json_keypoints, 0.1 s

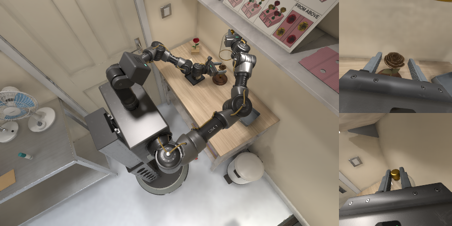R 761 169 444, 52 84 -17, 85 -53 0, 23. L 757 172 142, 93 -24 -28, -25 -97 0, 72. Base. Camera 51 -429 1139, 16 44 -88, 85 -52 -10
{"right": {"points": [699.2, 68.3, 464.7, 743.1, 180.1, 444.0, 779.6, 157.5, 444.0]}, "left": {"points": [645.8, 200.8, 175.2, 746.0, 127.6, 141.8, 768.8, 216.7, 141.8]}, "base": [0.0, 0.0, 0.000]}

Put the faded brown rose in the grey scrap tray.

{"right": {"points": [698.3, 68.5, 465.4, 751.7, 174.5, 444.9, 769.2, 163.7, 445.0]}, "left": {"points": [648.7, 200.3, 174.3, 749.0, 127.3, 140.7, 771.7, 216.4, 140.7]}}
